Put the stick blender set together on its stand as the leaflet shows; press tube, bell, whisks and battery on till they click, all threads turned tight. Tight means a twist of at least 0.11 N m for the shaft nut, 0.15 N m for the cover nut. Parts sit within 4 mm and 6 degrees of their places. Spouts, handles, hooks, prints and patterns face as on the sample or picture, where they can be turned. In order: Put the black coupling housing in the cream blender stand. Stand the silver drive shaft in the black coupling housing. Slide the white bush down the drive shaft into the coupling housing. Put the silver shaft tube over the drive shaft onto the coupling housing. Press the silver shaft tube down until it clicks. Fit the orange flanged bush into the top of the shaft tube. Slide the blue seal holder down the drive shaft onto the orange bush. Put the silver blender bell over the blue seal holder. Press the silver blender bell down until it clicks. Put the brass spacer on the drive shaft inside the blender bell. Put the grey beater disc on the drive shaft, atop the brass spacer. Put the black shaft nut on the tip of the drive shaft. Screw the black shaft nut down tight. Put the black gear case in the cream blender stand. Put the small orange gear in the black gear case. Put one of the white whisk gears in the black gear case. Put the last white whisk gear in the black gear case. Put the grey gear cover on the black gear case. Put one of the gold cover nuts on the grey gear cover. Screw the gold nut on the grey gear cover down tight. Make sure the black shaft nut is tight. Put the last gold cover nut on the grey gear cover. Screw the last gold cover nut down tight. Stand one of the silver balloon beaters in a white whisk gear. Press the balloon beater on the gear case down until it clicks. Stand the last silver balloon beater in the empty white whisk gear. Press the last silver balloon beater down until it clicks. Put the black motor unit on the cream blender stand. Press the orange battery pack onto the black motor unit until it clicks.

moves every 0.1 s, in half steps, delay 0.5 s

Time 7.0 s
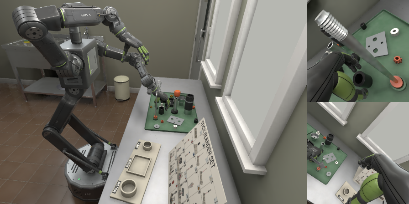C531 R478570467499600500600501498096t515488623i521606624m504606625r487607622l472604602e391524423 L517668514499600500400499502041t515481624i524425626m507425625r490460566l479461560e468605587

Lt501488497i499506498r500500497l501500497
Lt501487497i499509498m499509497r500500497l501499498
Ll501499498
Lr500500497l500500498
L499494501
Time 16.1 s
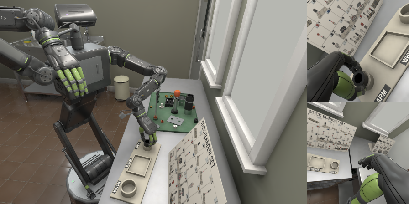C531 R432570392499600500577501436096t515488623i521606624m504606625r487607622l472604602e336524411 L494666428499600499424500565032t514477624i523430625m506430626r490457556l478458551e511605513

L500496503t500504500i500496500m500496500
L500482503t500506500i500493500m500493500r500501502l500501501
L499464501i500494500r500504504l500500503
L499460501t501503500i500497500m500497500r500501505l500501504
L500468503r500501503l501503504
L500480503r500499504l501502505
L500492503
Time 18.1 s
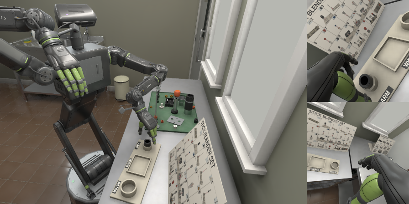C531 R432570392499600500577501436096t515488623i521606624m504606625r487607622l472604602e336524411 L494658428499600499424500565069t515509624i517396624m506456583r490460566l478461560e512602513

L494464525500518500500t500487501i500514501e514472528
L499450541500524500500t500488498i500513494
L504446552500526500500t500489493i500513487
L509446557500528500500t500488485i501512484
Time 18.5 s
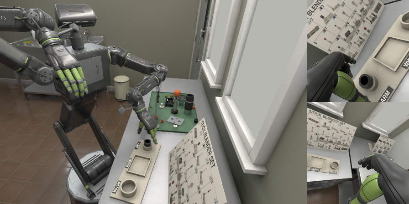C531 R432570392499600500577501436096t515488623i521606624m504606625r487607622l472604602e336524411 L494658429499600499424500565070t515511623i515396624m506456574r490460566l478461560e512601514

L510446558500528500500t500490485i501510489
L512448559501528501500t501489489i501510495
L513452561501528501500t501488495i501510498
L513454561501528501500i501506499
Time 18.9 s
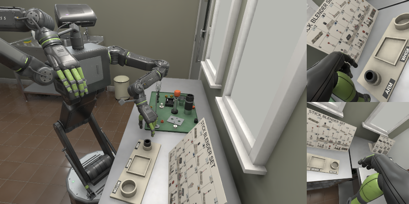C531 R432570391499600500577501436096t515488623i521606624m504606625r487607622l472604602e336524411 L494649436499600499435500576043t515494622i515416619m506456574r490460566l478461560e515595524

L512454562500526500500t501492499i501505499
L513456564500526500500t500503499i500501499l501500499e488474583
Re503500497 L514458565501526501500t500502500i500503500l501500500e479474584
L514460565501526501500t501500500
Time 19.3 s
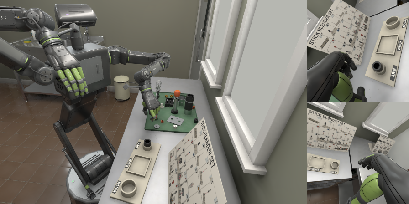C531 R432570392499600500577501436096t515488623i521606624m504606625r487607622l472604602e336524411 L497638449499600500453500588022t516480607i517429608m506456574r490460566l478461560e517588542

L513464566500526500500
L513468569500528500500t501496500
L514472571500528500500t500498499i501503499l500500499
L514478573501528501500t500498500i500500501l500500499
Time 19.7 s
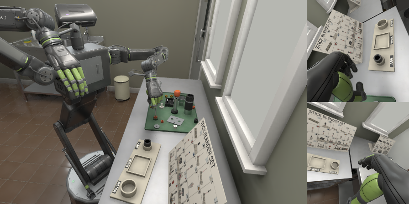C531 R432570392499600500577501436096t515488623i521606624m504606625r487607622l472604602e336524411 L500628463499600500471500596017t517477606i517433607m506456574r490460566l479461560e514583560

L513486575501528501500t499498499i500503499
L512500571500528500500t500499500i500499500l500500501
L512514565501526499500i500499500l500500501
L509522548501522499500t500500501
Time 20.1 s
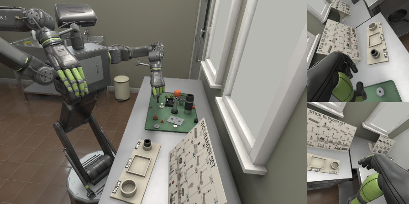C531 R432570392499600500577501436096t515488623i521606624m504606625r487607622l472604602e336524411 L503621477499600500491500600012t518473606i518435607m506457574r490460566l479461560e507582577

L506522528501516499500
L501514513
L500504503501502501500
hold
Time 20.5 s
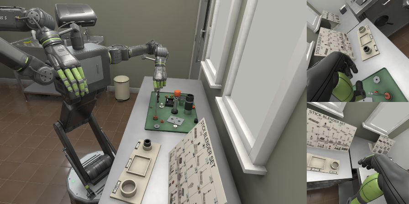C531 R432570392499600500577501436096t515488623i521606624m504606625r487607622l472604602e336524411 L506621493499600500512500599011t517471606i518435607m506457574r490460566l479461560e498583589

hold
hold
hold
hold
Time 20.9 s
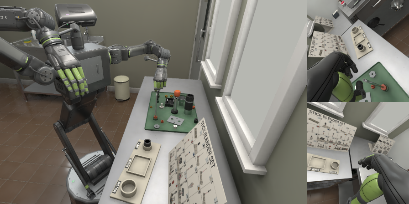C531 R432570392499600500577501436096t515488623i521606624m504606625r487607622l472604602e336524411 L507625497499600500519500598011t517471607i518434608m506456574r490460566l479461560e496583592

L497498497
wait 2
L499498501
hold
L499508501
L500524503500502497500
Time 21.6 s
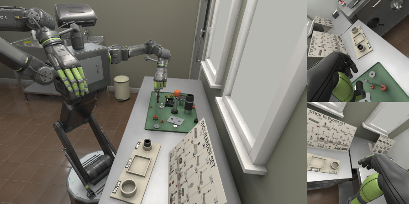C531 R432570392499600500577501436096t515488623i521606624m504606625r487607622l472604602e336524411 L507625496498600500519500598011t517471607i518434608m506456574r490460566l479461560e497583591

L500534503
L499534501
L497530500
L497526500
L497516500
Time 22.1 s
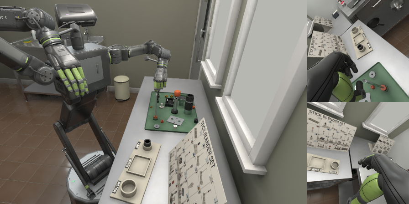C531 R432570392499600500577501436096t515488623i521606624m504606625r487607622l472604602e336524411 L507626496499600501519500598011t517471607i518434608m506456574r490460566l479461560e496583592

hold
hold
Lt500495500i500505500
L500498500
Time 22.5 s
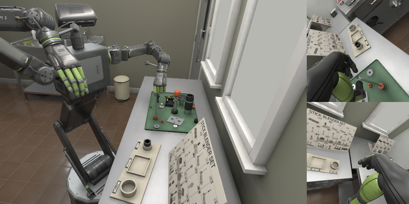C531 R432570392499600500577501436096t515488623i521606624m504606625r487607622l472604602e336524411 L507634497499600500520500598011t517471607i518434608m506456574r490460566l479461560e496584592

Li500505500
Li501505500
Lt500499500i501505500
Lt500499500i501505500
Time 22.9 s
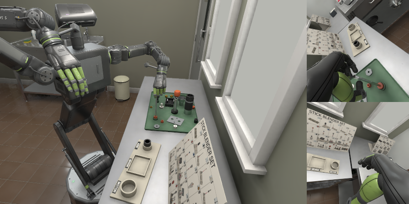C531 R432570392499600500577501436096t515488623i521606624m504606625r487607622l472604602e336524411 L507635497499600500520500598010t517471607i518435608m506456574r490460566l479461560e496584592

Lt500497500i500505500
Lt500497500i500505500
Lt500501500i500501500
Lt501499498i501502498l500500499
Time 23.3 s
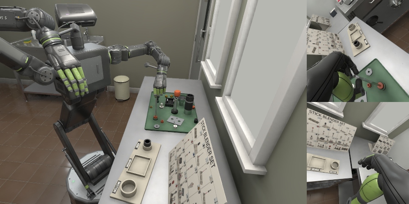C531 R432570392499600500577501436096t515488623i521606624m504606625r487607622l472604602e336524411 L507635497499600500520500598002t517466607i519442608m506457574r490460566l479461560e496584592

Lt501496497i501504496m500500497r500500497l501500497
Lt501494497i501505497
Lm500500497r500500497
Li501506498m500500497r500500497l501500497
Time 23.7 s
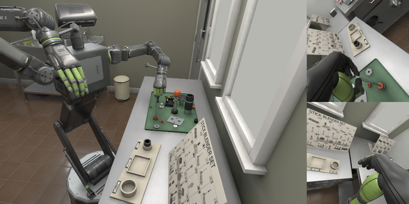C531 R432570392499600500577501436096t515488623i521606624m504606625r487607622l472604602e336524411 L507635497499600500520500598000t517465607i519445609m506457574r490460566l479461560e496584592

Li501506497m500500497
Lm500500497r500500497
Lt500494497m500500497r500500497l500500498
L497496500
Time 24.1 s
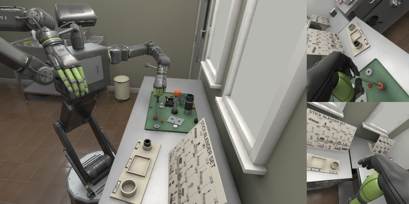C531 R432570392499600500577501436096t515488623i521606624m504606625r487607622l472604602e336524411 L507635497499600500520500598000t518465606i519446608m506457571r490460563l479461557e496584592

L497490500m500500497r500499497l500499498
L499482501
L499478501
L499476499m500499498r499499499l500499499
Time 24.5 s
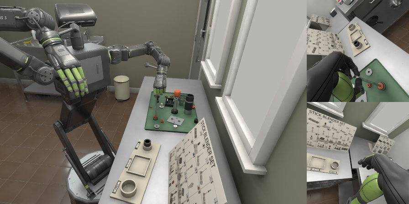C531 R432570392499600500577501436096t515488623i521606624m504606625r487607622l472604602e336524411 L507635497499600500520500598000t518465606i519446608m506456567r490460560l479461554e496584592

L497470497
L497466489
L496470456t501495498r500498499l500499499
L495476419e556496432
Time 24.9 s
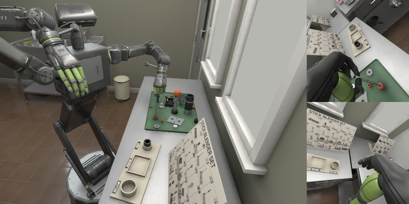C531 R432570392499600500577501436096t515488623i521606624m504606625r487607622l472604602e336524411 L507632497500600500520500598000t518465606i519446608m506456564r490459557l479460552e496584592

Re500498500 L495484400e562492412
L493490394e555492408
L487490394
L484486397
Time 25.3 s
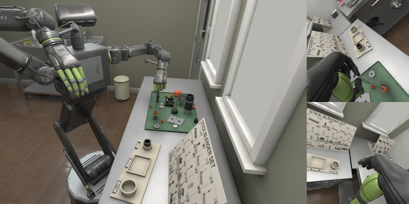C531 R432569392499600500577501436096t515488623i521606624m504606625r487607622l472604602e336524411 L507626493500600500520500598000t517464606i519446608m506455563r490458556l478459551e499584588

L481484400
L478482400
L476480400e515480400
L471480401e508480401
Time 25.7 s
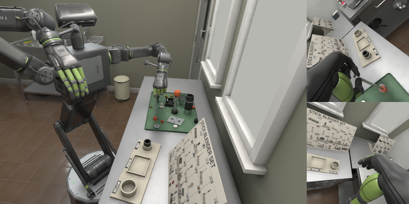C531 R432570392499600500577501436096t515488623i521606624m504606625r487607622l472604602e336524411 L506624470499600501520499598000t517464606i519446608m506455563r490457556l478458551e511582568

L470482408499498499500
L471486418
L480496441
L486502463
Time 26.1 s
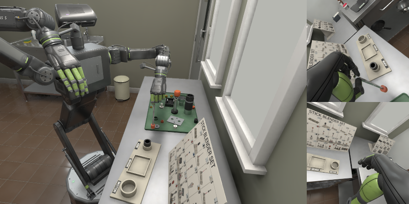C531 R432570392499600500577501436096t515488623i521606624m504606625r487607622l472604602e336524411 L502621448499600501520499598000t517464606i519446608m506455563r490457556l478458551e517580545

L494504486
hold
hold
hold
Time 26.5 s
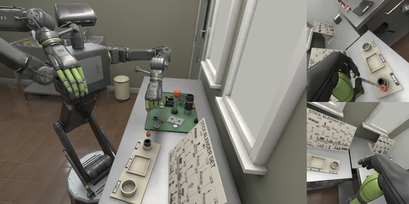C531 R432570391499600500577501436096t515488623i521606624m504606625r487607622l472604602e336524411 L496619429499600501519499598000t517464606i519446608m506455563r490457556l478458551e516578527

hold
hold
hold
L499498504
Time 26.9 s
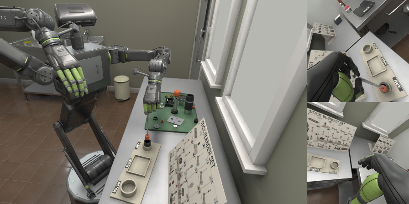C531 R432570392499600500577501436096t515488623i521606624m504606625r487607622l472604602e336524411 L495620427500600501519499598000t517464606i519446608m506455563r490457556l478458551e516578524

hold
hold
hold
L497496506493500499500
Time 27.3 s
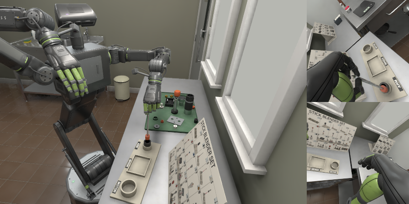C531 R432570392499600500577501436096t515488623i521606624m504606625r487607622l472604602e336524411 L495620427500600501519500598000t517464606i519446608m506455563r490457556l478458551e516578525

L496496507486500497500
L497496506489500497500
L499496504
hold
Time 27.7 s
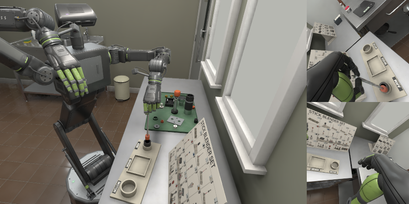C531 R432570392499600500577501436096t515488623i521606624m504606625r487607622l472604602e336524411 L495620428500600501519500598000t517464606i519446608m506455563r490457556l478458551e516578525

hold
hold
hold
L499498501496500499500
